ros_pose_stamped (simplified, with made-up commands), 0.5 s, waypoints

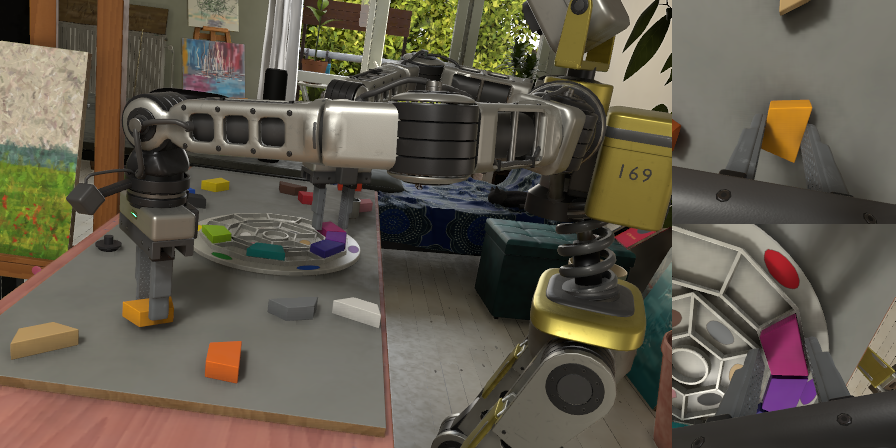R 384 110 949, 0 0 -100, -65 -76 0, 39. L 427 538 940, -1 0 -100, 84 -54 -1, 33. Base. Camera 0 1116 1266, 33 -90 -29, -92 -38 12
right_pose: {position: {x: 0.3836, y: 0.1101, z: 0.9491}, orientation: {x: 0.939, y: -0.344, z: 0.000, w: 0.001}}
right_gripper: {position: 0.0392}
left_pose: {position: {x: 0.4270, y: 0.5385, z: 0.9397}, orientation: {x: -0.879, y: -0.477, z: 0.002, w: 0.003}}
left_gripper: {position: 0.0332}
base: {forward: 0.0000, left: 0.0000, turn_left: 0.000}

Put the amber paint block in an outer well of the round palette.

right_pose: {position: {x: 0.4053, y: 0.0383, z: 0.9845}, orientation: {x: 0.872, y: -0.489, z: 0.001, w: 0.001}}
right_gripper: {position: 0.0482}
left_pose: {position: {x: 0.4487, y: 0.4704, z: 0.9839}, orientation: {x: -0.861, y: -0.508, z: 0.001, w: 0.002}}
left_gripper: {position: 0.0312}
